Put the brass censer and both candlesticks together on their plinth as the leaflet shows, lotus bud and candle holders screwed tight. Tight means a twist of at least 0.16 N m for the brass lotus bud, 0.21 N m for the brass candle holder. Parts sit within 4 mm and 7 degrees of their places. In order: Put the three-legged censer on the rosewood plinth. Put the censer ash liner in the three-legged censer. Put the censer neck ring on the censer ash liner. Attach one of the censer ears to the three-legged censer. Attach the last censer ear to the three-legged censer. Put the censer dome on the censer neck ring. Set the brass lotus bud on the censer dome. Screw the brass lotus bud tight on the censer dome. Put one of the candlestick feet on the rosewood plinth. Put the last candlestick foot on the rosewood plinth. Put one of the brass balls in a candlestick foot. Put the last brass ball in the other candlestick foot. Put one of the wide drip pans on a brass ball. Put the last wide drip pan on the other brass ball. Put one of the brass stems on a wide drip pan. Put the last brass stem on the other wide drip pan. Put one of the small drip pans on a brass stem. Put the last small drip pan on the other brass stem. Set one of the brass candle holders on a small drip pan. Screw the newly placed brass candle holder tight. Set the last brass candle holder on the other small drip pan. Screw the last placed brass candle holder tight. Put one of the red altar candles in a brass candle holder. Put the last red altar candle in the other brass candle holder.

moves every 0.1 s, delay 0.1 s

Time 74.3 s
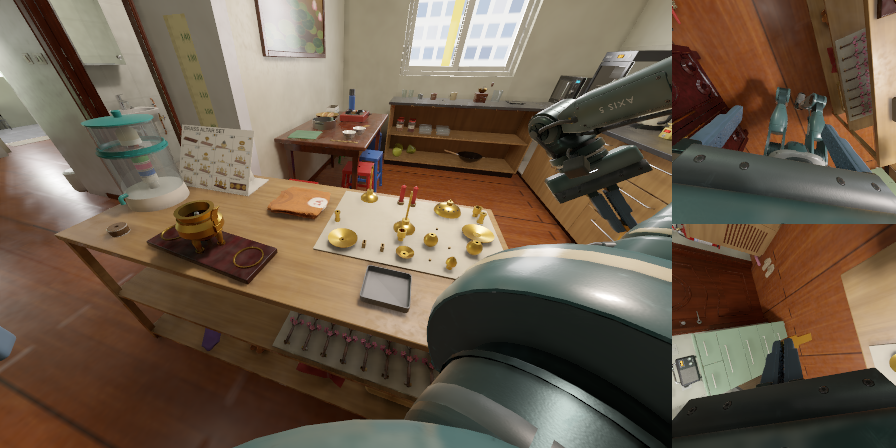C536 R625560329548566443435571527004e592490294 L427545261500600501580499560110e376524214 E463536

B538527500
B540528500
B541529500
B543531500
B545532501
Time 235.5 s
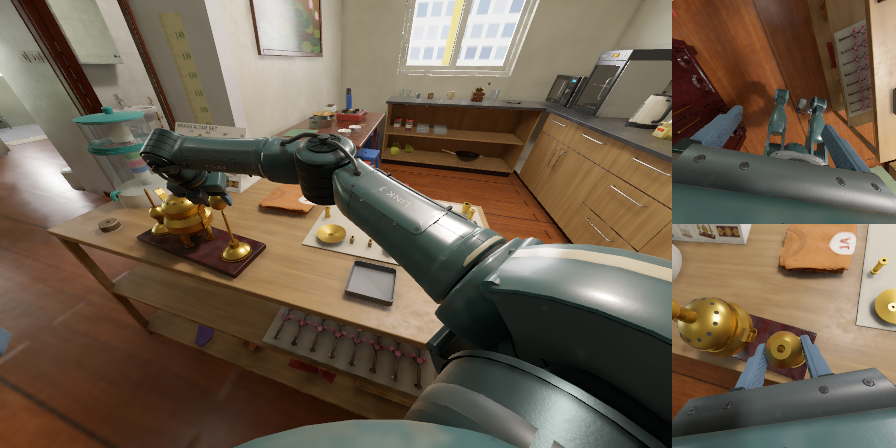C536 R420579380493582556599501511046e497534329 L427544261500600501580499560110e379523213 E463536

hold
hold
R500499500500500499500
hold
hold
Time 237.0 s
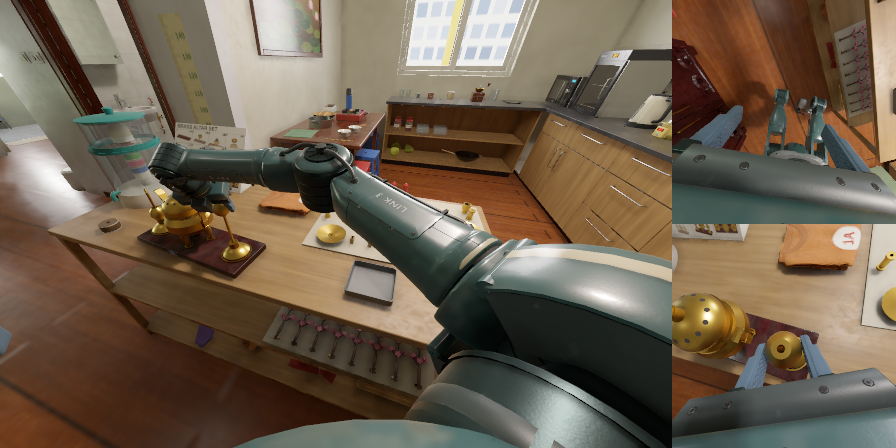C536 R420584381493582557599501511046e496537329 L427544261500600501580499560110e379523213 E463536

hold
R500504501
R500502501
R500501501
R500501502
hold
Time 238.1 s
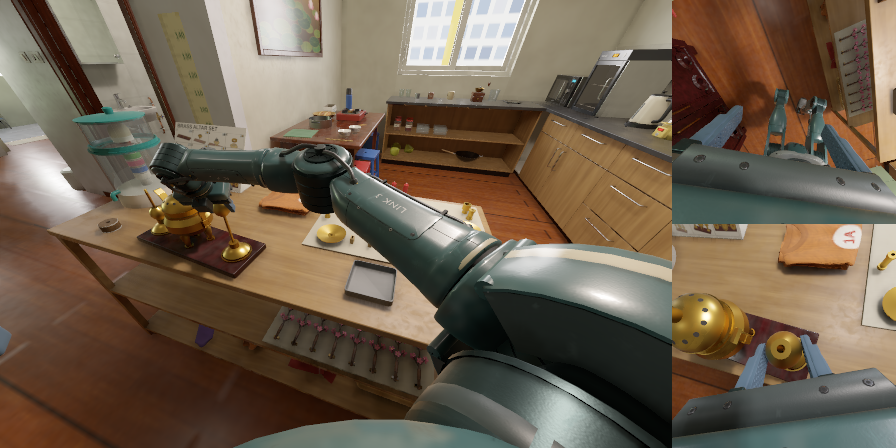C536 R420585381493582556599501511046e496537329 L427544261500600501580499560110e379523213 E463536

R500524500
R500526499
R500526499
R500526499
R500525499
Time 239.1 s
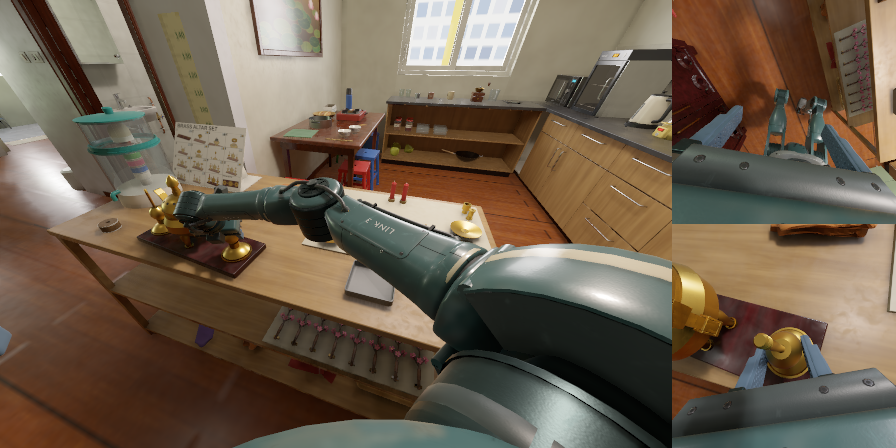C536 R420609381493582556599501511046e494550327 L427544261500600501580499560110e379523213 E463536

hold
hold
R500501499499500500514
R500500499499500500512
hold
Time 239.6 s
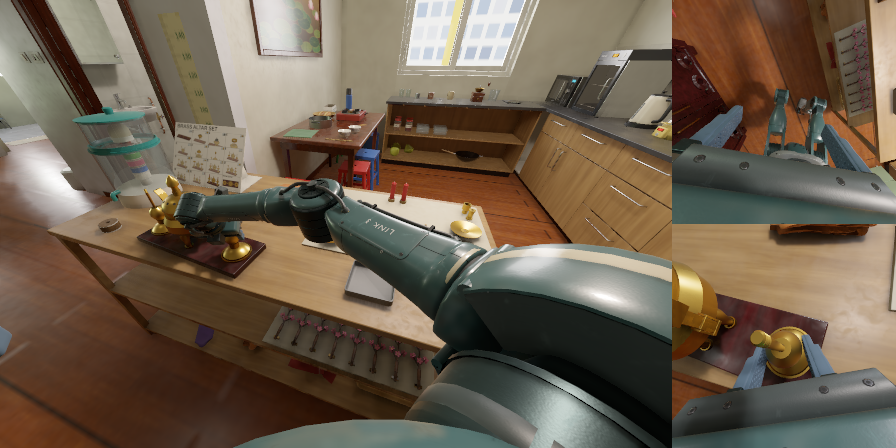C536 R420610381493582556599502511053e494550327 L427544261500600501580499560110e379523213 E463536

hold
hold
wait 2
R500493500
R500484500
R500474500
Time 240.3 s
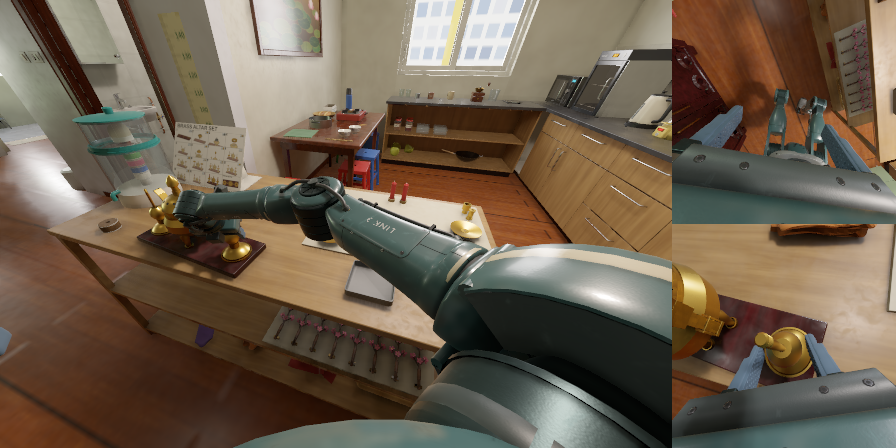C536 R420607381493582556599502511058e495549328 L427544261500600501580499560110e379523213 E463536

R500467501
R500458501
R500452500
R500450500
R503453501500500500540
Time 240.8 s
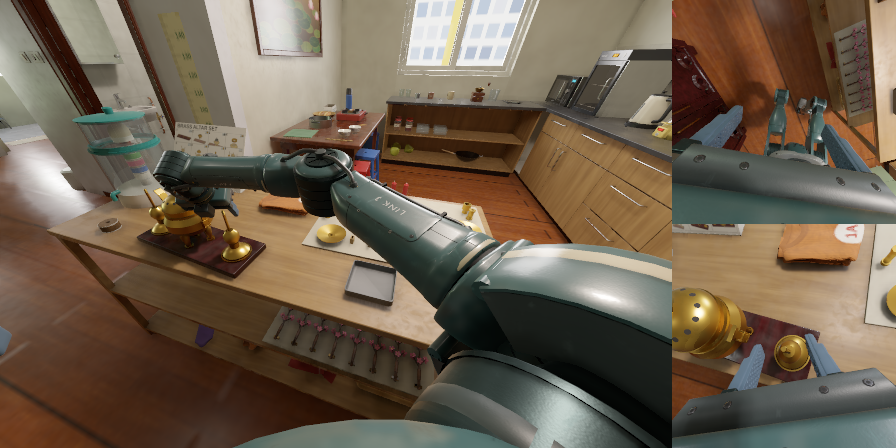C536 R420585381493582556599502511058e496539329 L427544261500600501580499560110e379523213 E463536

R518471506500499500540
R535492511499498499540
R545511515497498499540
R547522516497498500532
R547527516498498500500e548508519
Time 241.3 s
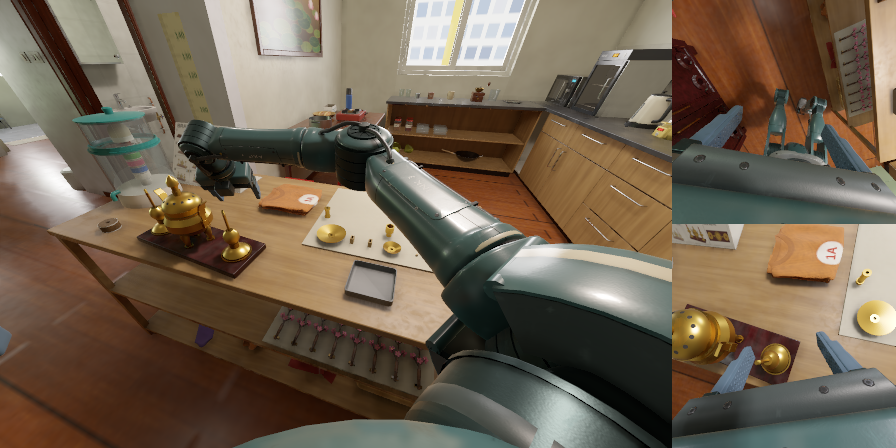C536 R435578386491583554599501514091e511532337 L427544261500600501580499560110e379523213 E463536

R547527516498498499500e544508514
R547526515497498499500e544510510
R548527515497498500500e544509507
R548527516498498500500
R547525515498498499500
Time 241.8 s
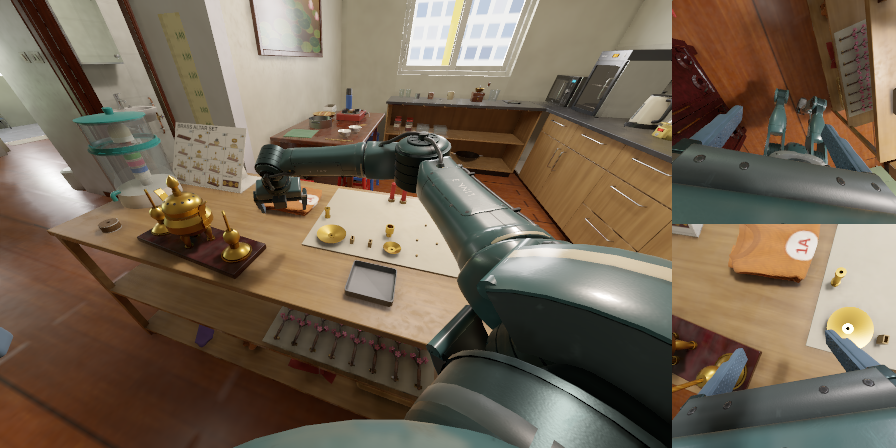C536 R462593396490585551598501518110e537537345 L427544261500600501580499560110e379523213 E463536

R547526515497498499500
R546526515497498499500
R545525515
R541522513498499500500
R530516509
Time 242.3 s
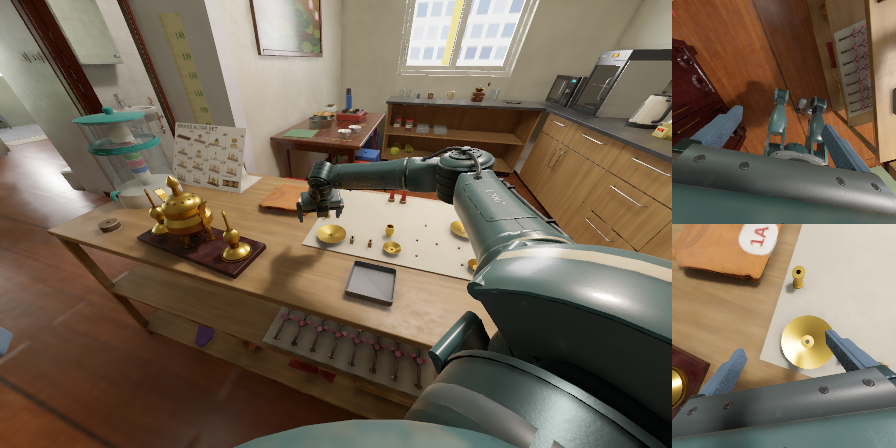C536 R487607404489588547598501521110e557543344 L427544261500600501580499560110e379523213 E463536

R518509506499499500500
R508505503
hold
R500500500
hold
R500500500
R500505500
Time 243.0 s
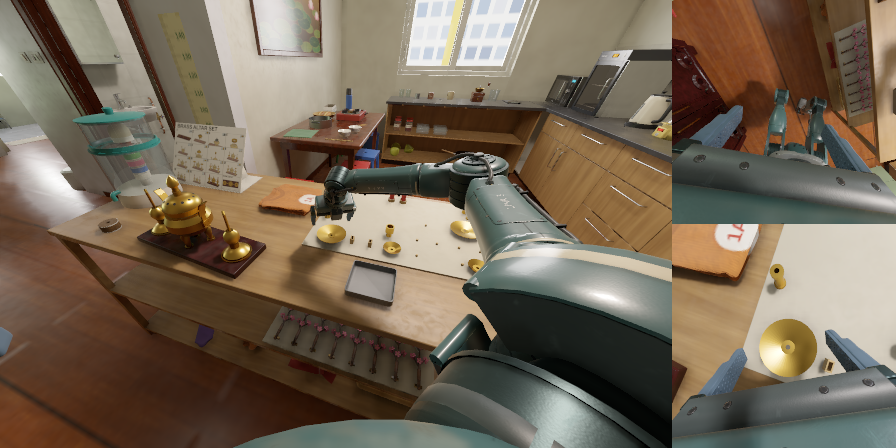C536 R494611407488588546597501522110e563545343 L427544261500600501580499560110e379523213 E463536

R500512500
R499519500
R500524500
R500523500
R500519500e495505501
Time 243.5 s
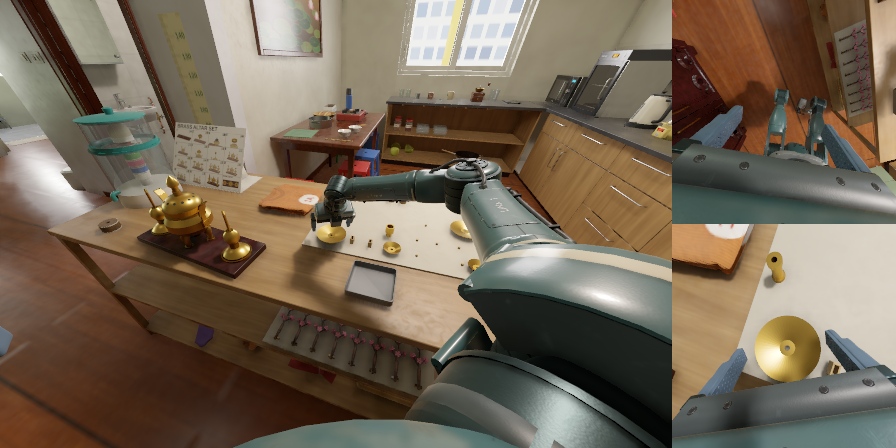C536 R494618407488588545597501522110e561548343 L427544261500600501580499560110e379523213 E463536

R500514500e495501501
R500509500e498503500
R500505500e497503501
R500502500
hold
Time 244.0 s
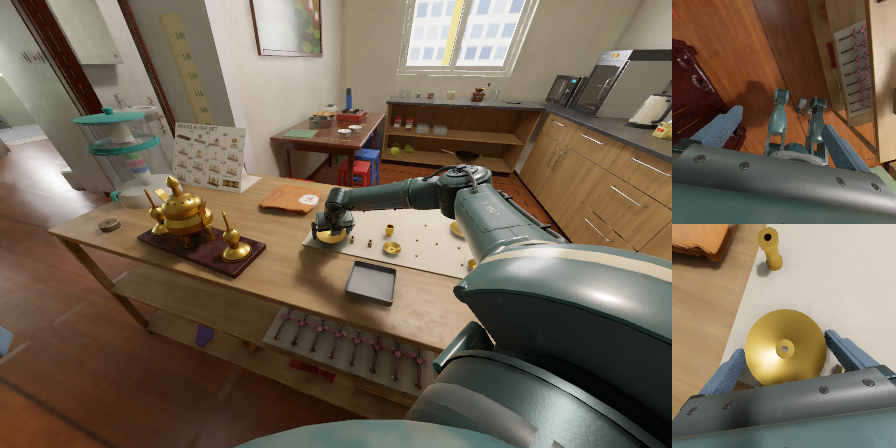C536 R494625407488588545598501522110e559550343 L427544261500600501580499560110e379523213 E463536

R501500500500500500484
hold
hold
hold
hold
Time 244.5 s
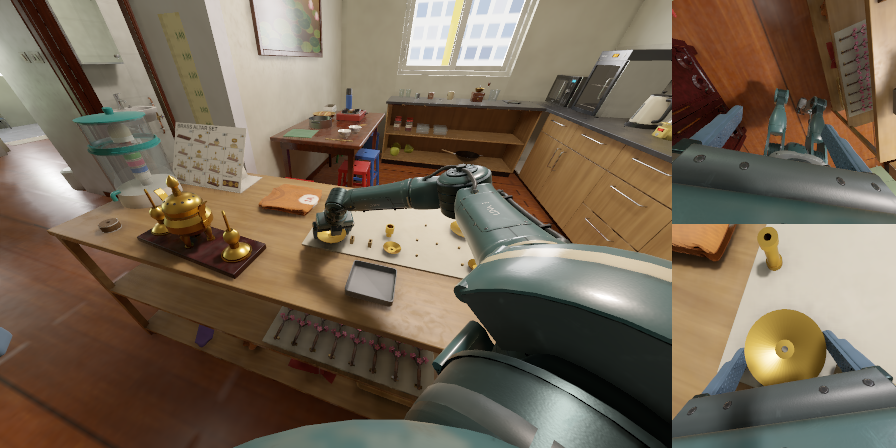C536 R494625407488588545597501522103e559550343 L427544261500600501580499560110e379523213 E463536

hold
R500493500
R499484500
R493472497
R485465491
R471465482500499500500
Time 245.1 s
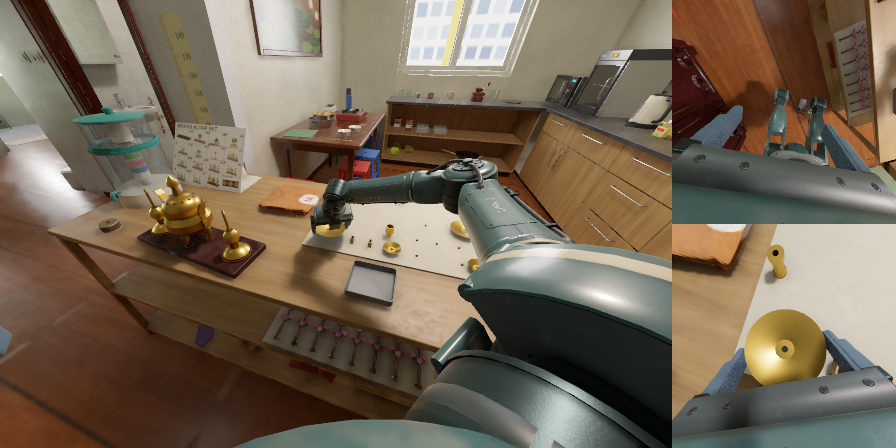C536 R492617406488588546598501522103e560547343 L427544261500600501580499560110e379523213 E463536

R458471474
R453474472500499499500
R452474472e467488504
R452474471500499500500e466486502
R453475471500498501500e466486500
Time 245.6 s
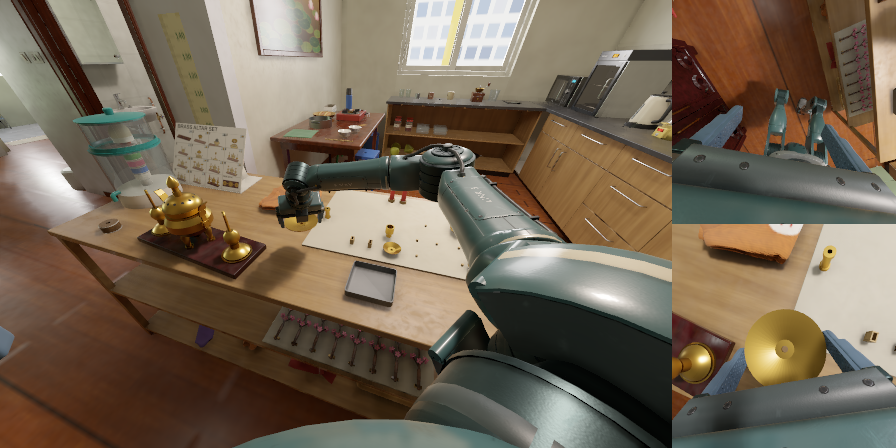C536 R469601391488588545597501524103e549542345 L427545261500600501580499560110e379524213 E463536

R452475471
R453474471500499500500
R452474471
R453474471500499500500
R454475472501498500500
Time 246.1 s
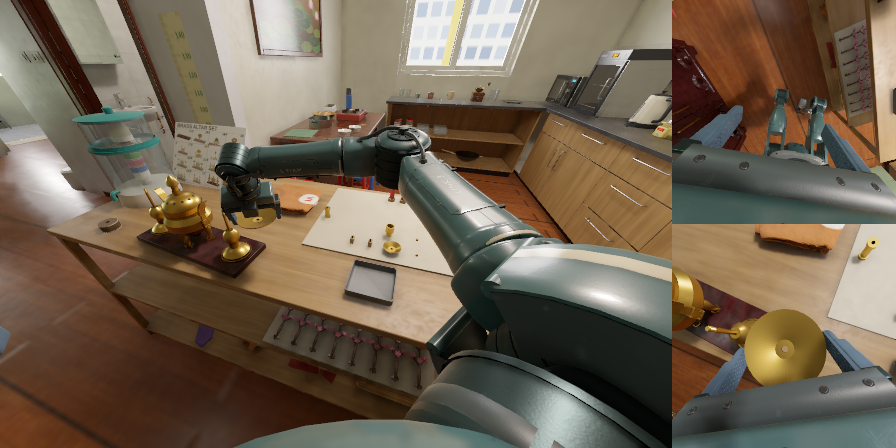C536 R443586374487588545597501526103e527534343 L427544261500600501580499560110e379523213 E463536

R457477474
R468483480500499501500
R481489488
R491495495
hold
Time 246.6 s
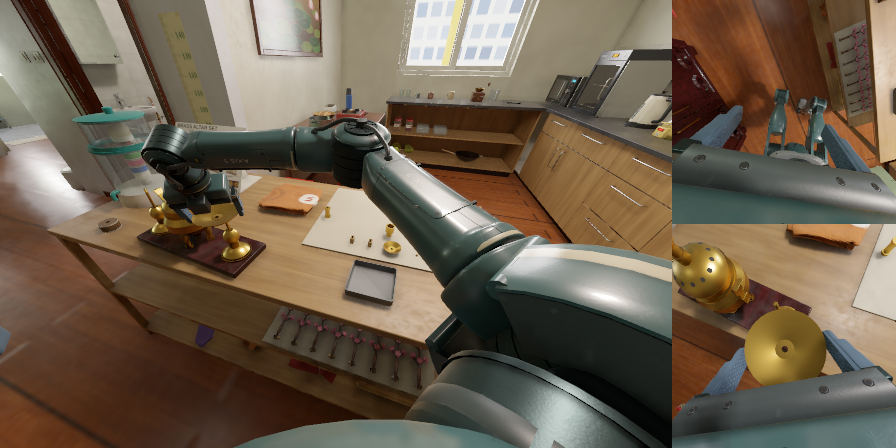C536 R425577363486588545596501528103e509530336 L427544261500600501580499560110e379523213 E463536

hold
hold
R499500507
R496501515
R493502522
R492502527
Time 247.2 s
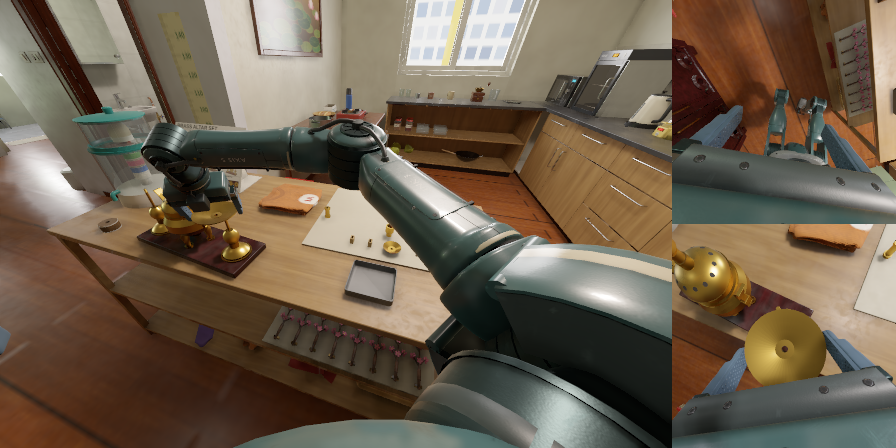C536 R424577366486588545596501528103e507531335 L427544261500600501580499560110e379523213 E463536

R492503528
R493503526
R495504518
R497506510
R498504504
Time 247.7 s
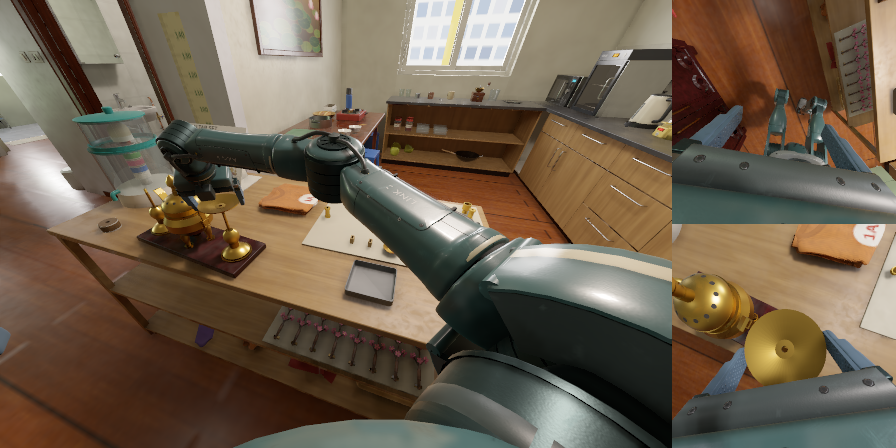C536 R420580380486589544596501528103e499534331 L427544261500600501580499560110e379523213 E463536

hold
hold
hold
R501502500
R500504500499500500500
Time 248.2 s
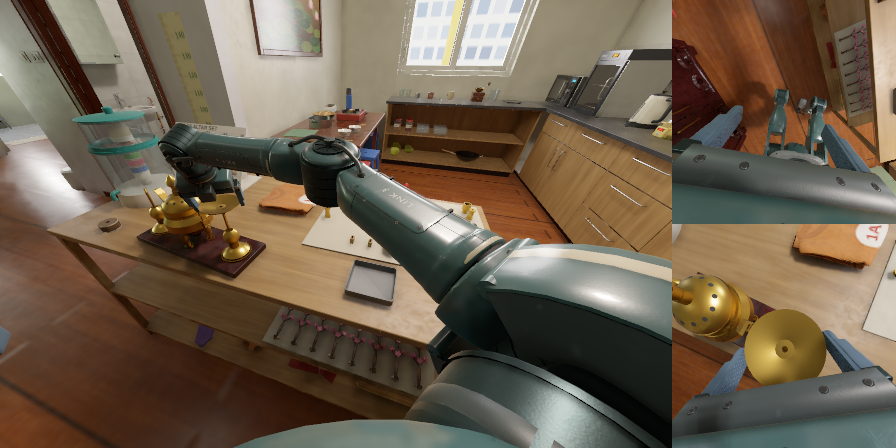C536 R420581381486588545596501528103e498535330 L427544261500600501580499560110e379523213 E463536

R500505500
R500505499
R500506500
R500507500
R500507500
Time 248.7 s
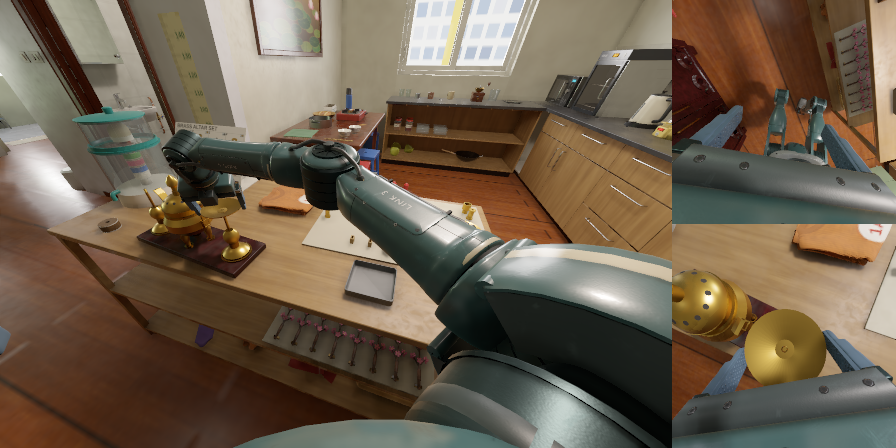C536 R420584381486589544596501528103e498536330 L427544261500600501580499560110e379523213 E463536

R500506500
hold
hold
hold
R500506500
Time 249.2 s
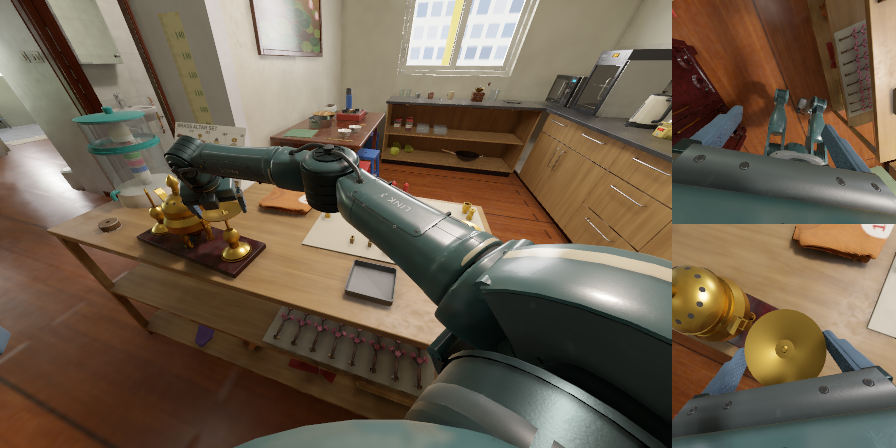C536 R420587381486589544596502528103e498538331 L427544261500600501580499560110e379523213 E463536

R500513500
R500519500
R500522499
R500519499
R500514500
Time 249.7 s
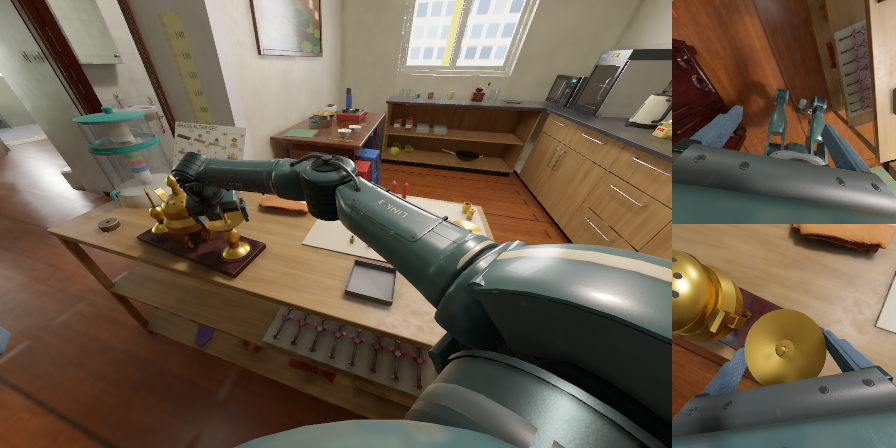C536 R420596381486589544596501528103e498542331 L427544261500600501580499560110e379523213 E463536

R500508500
R500506500
R500503500
hold
hold
R500501500500500500514
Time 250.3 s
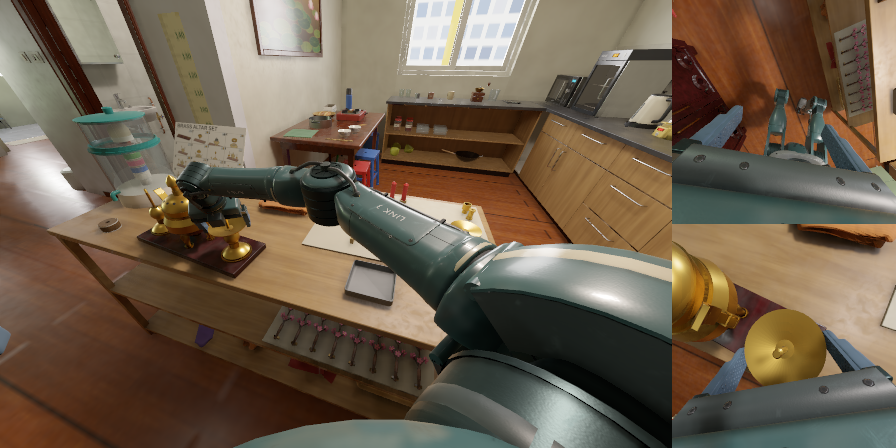C536 R420599381486589544596502528103e498544331 L427544261500600501580499560110e379523213 E463536

R500500500
hold
hold
hold
hold
R500491500
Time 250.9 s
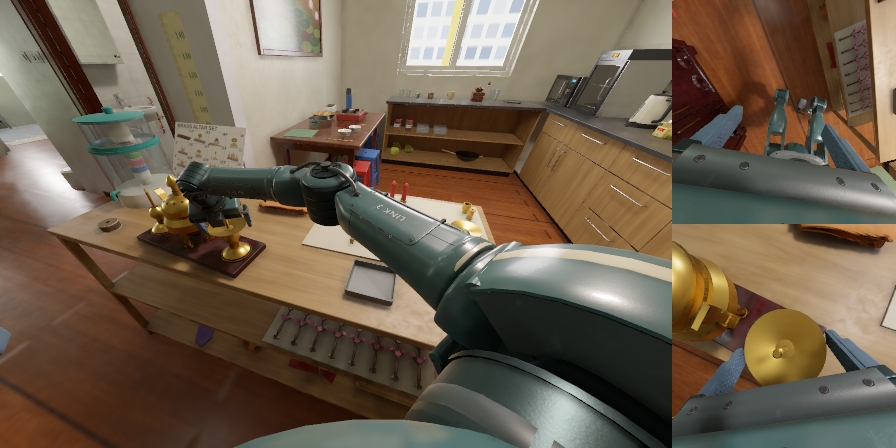C536 R420599381486589544596501528110e498544331 L427544261500600501580499560110e379523213 E463536

R501482500
R506471501500502500500
R513463502499504500500
R521457503499507500500
R527458504499508499500
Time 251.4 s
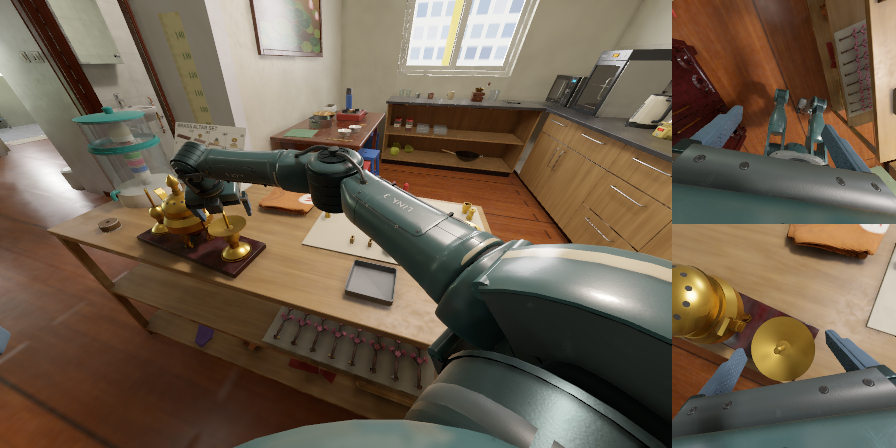C536 R423587381487589544597502525110e501538332 L427544261500600501580499560110e379523213 E463536

R540475507499509499500
R553493509499510500500
R559506510499510500500e552496519
R561511510499509499500e553497514
R560513509499509499500e551503510
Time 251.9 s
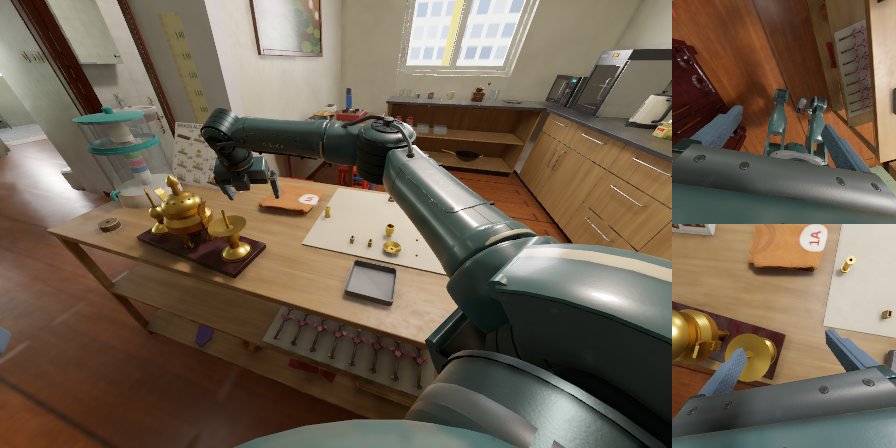C536 R447576385495589545600502508110e522530341 L427544261500600501580499560110e379523213 E463536

R560513509498509500500e549506507
R560513510498509500500
R560513510499509499500
R559513509499509499500
R559512509499509500500
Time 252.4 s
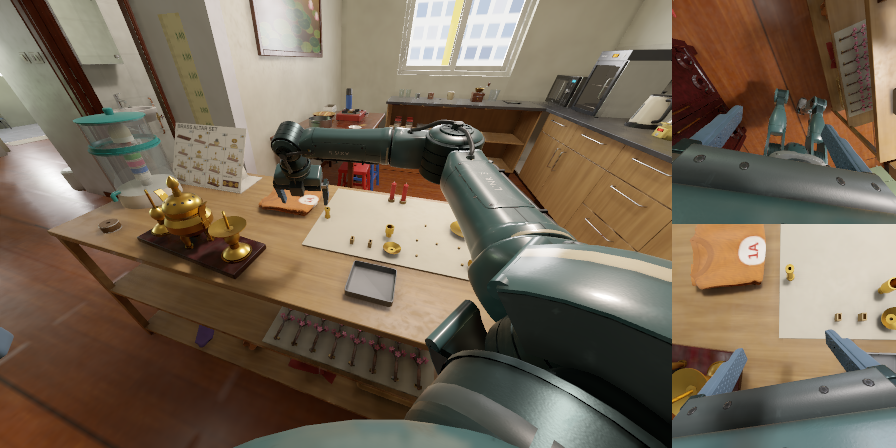C536 R480583391503590544600501491110e550533344 L427544261500600501580499560110e379523213 E463536

R560512509499509500500
R560512509499509500500
R559512509499509500500
R559512509499509500500
R560512509499510500500
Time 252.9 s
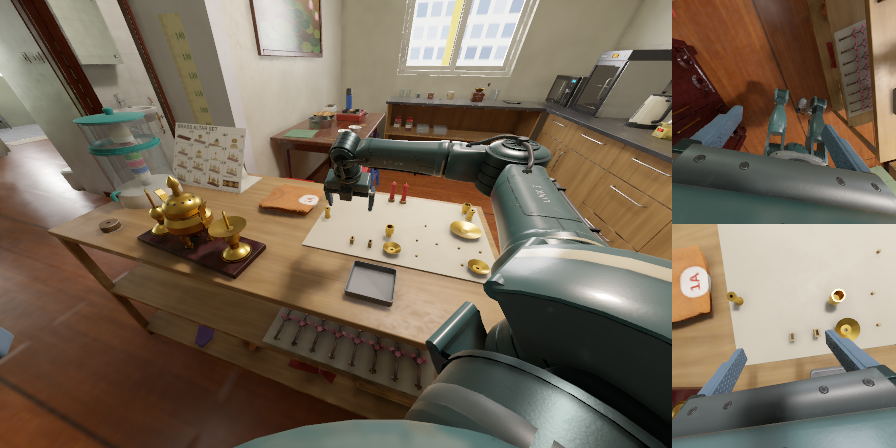C536 R513590397510591541596502474110e574538339 L427544261500600501580499560110e379523213 E463536

R559511509499510500500
R558511509499509500500
R558512509499509500500
R559512509499509500500
R559511509499509500500
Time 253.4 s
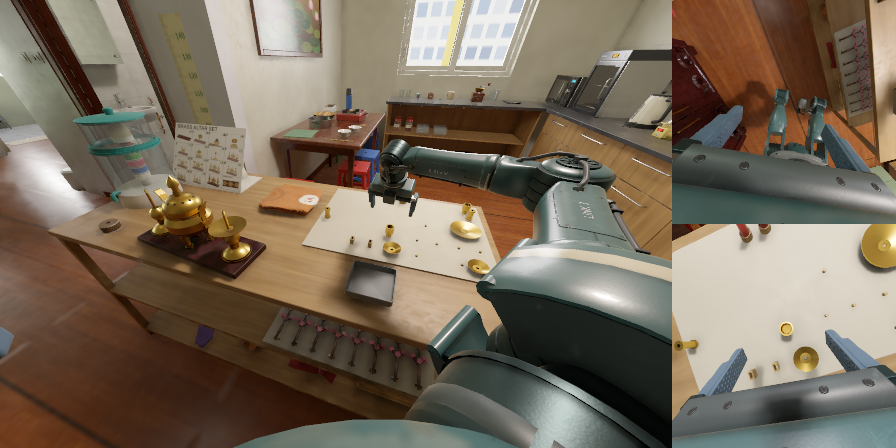C536 R546597403516591537590501456110e590542329 L427544261500600501580499560110e379523213 E463536

R559511509500509500500
R559512509500509500500
R558512509499509500500
R558511509499508500500
R559511509500509500500
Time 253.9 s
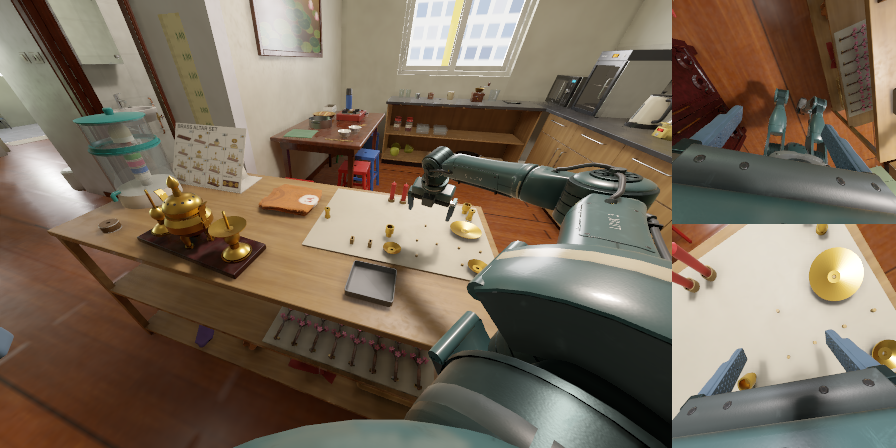C536 R579603408522592532581501442110e598543323 L427544261500600501580499560110e379523213 E463536

R558511508500509500500
R556511508500508500500
R551510508500508500500
R538508506500506500500e488500512 Le500501500
R523505504500504500500
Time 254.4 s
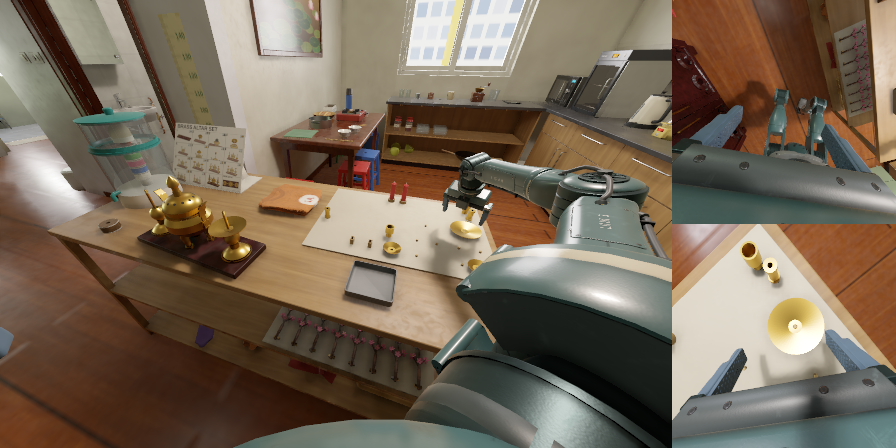C536 R610610413526593527570501429110e596545324 L427544261500600501580499560110e379523213 E463536

R510500503
hold
hold
hold
hold
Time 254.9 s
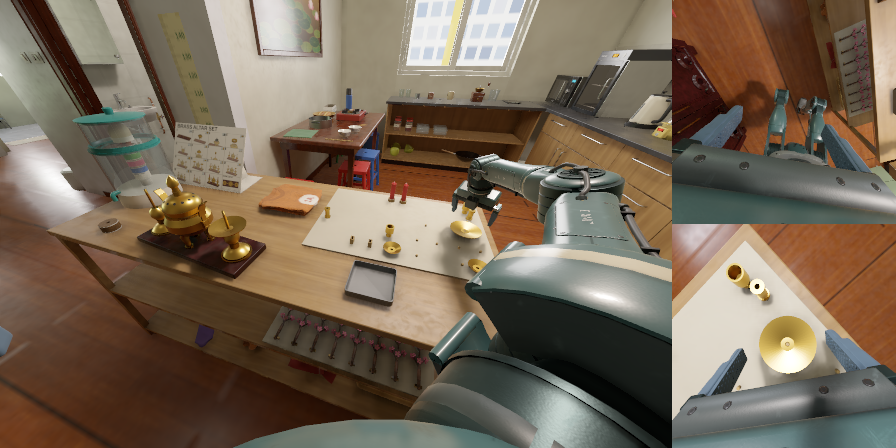C536 R616611415526593526568501427110e593545327 L427544261500600501580499560110e379523213 E463536

hold
R500501499
hold
hold
hold
R500506500
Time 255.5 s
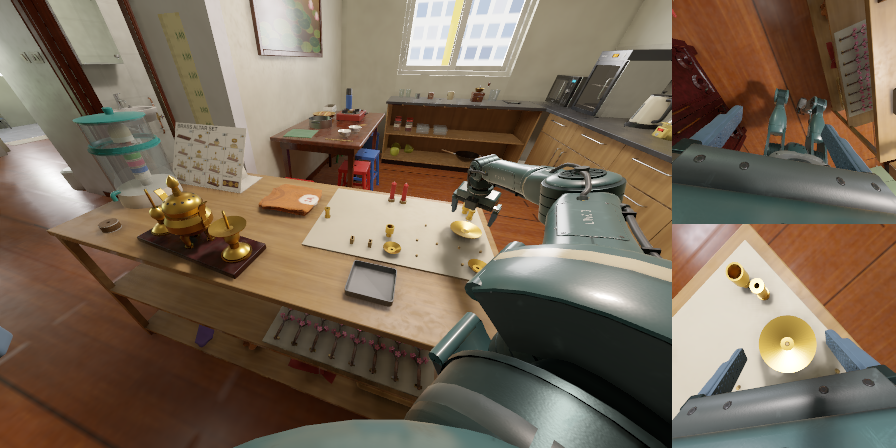C536 R616611414526593526568501427110e594545327 L427544261500600501580499560110e379523213 E463536

R500512500
R499519500
R499524500
R500523500
R500519501
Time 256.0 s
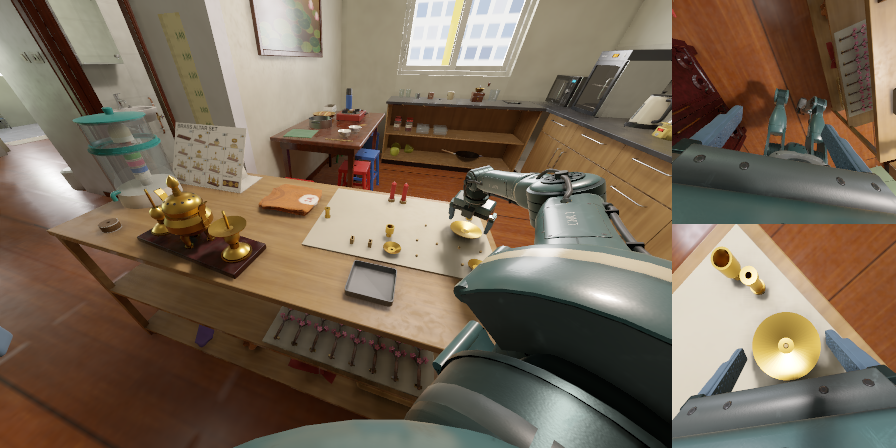C536 R616621414526593526568501426110e591547328 L427544261500600501580499560110e379523213 E463536

R500514500
R500510500
R500505500
hold
hold
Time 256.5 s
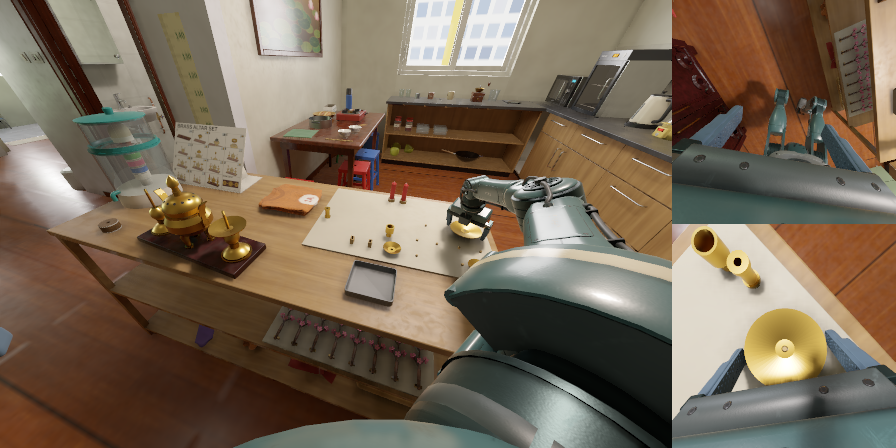C536 R616627414526593526568501427110e588550330 L427544261500600501580499560110e379523213 E463536

R500500500500500500484
hold
hold
R500500500
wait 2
R500493500
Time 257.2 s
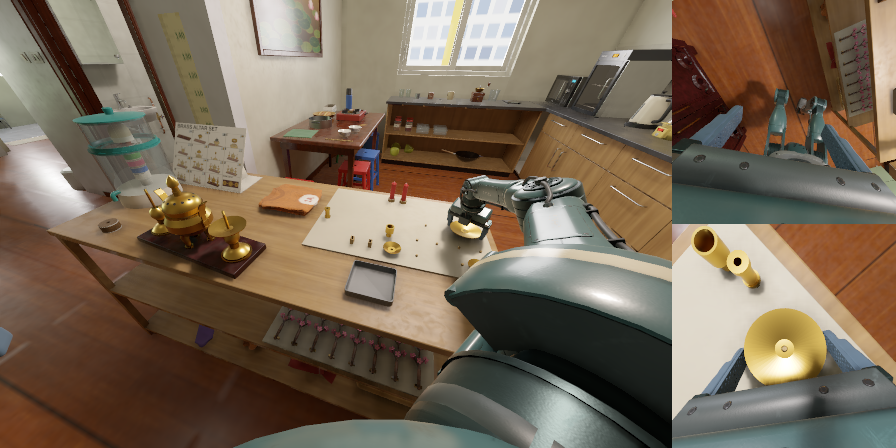C536 R616627414526593526568501427104e588550330 L427544261500600501580499560110e379523213 E463536

R499485500
R494475499
R485469497
R467472494500501500500
R451478492
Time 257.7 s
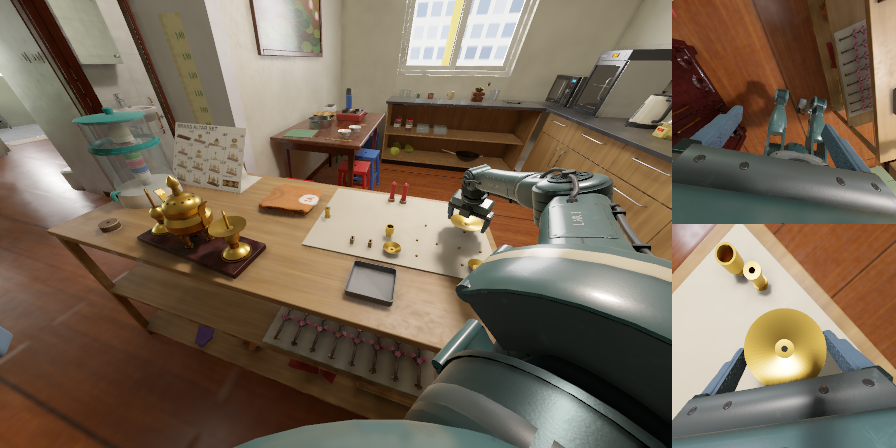C536 R613616414526593526568501427104e593546327 L427544261500600501580499560110e379523213 E463536

R445483491499501500500
R444485490
R442485490500501500500
R442485490500501500500
R442485490499501501500
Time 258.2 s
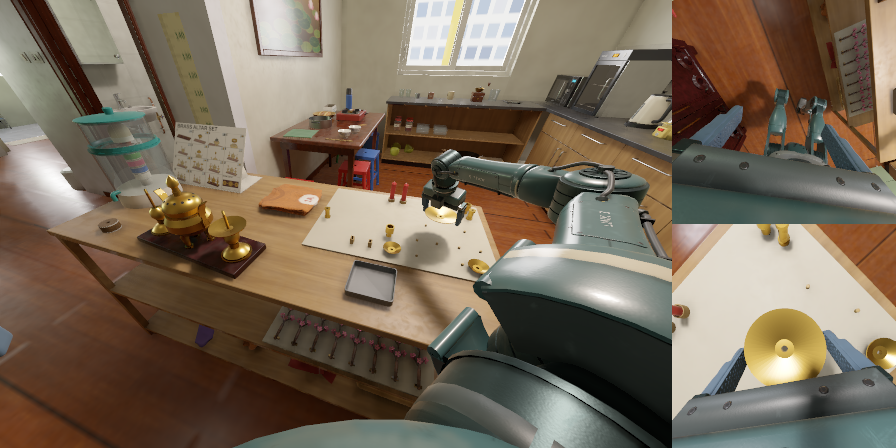C536 R584606408528592526566501425104e596543324 L427544261500600501580499560110e379523213 E463536

R443486490499501501500
R443486490500501500500e480492515
R443485490500501500500e477489516
R446485491
R450487492499501500500
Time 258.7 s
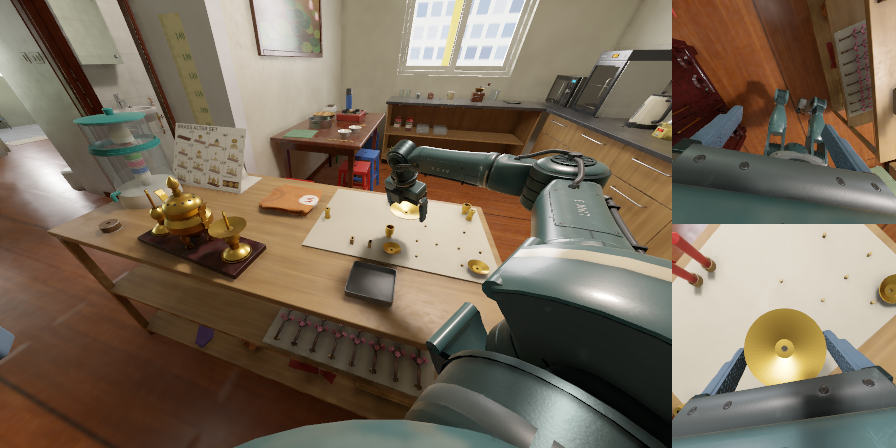C536 R553598402528593525565501424104e587540332 L427545261500600501580499560110e379523213 E463536

R463491493
R477494496500501500500
R489497498
hold
hold
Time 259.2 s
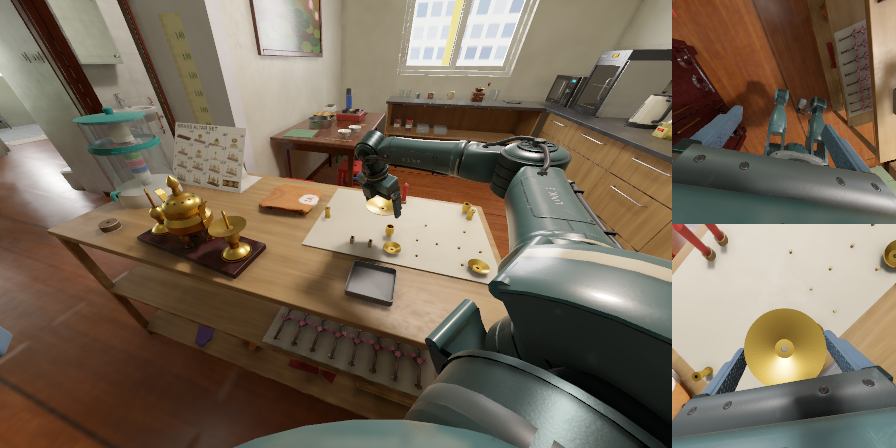C536 R535593399529593524563501423104e577537337 L427544261500600501580499560110e379523213 E463536

hold
hold
hold
R501499500
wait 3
B501501500
B503503500
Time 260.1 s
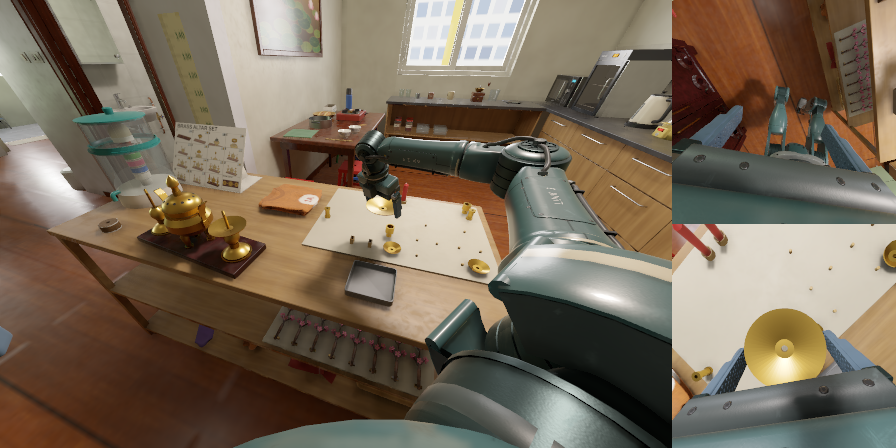C536 R535593399529593524564501423104e578537337 L427544261500600501580499560110e379523213 E463536

B507507500
B511511500
B515514500
B518517500
B521521500
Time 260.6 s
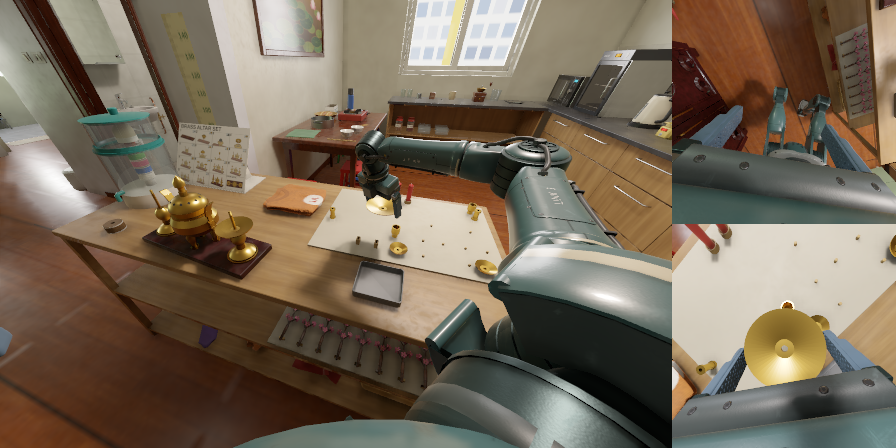C536 R535593399529593524564501423104e578537337 L427544261500600501580499560110e379523213 E463536

B524524500
B528527500
B530529500
B532531500
B534533500
